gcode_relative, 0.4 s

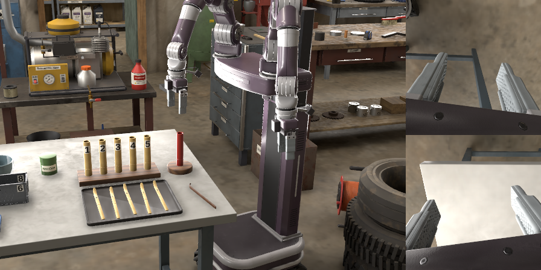R 413 26 956, 0 0 -100, 0 100 0, 94. L 251 532 924, -3 8 -100, 30 95 6, 66. Camera 1253 1789 1584, -45 -82 -36, -88 47 2

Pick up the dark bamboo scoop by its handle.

T1 G91 G1 X0.0 Y-0.1 Z0.0
T2 G91 G1 X67.0 Y3.1 Z5.0 A3.6 B2.7 C-14.5 S66.0
